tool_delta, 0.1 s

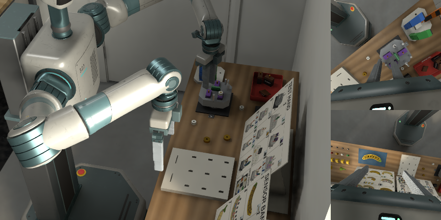R -13 1020 936, 0 100 0, 22 0 98, 128. L 162 1296 1542, 1 100 0, 65 -1 76, 30. Base. Camera 1435, -1 68 73, 100 1 0

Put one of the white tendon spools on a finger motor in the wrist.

R500500500500500500500 L496463520500501440500 B500500500
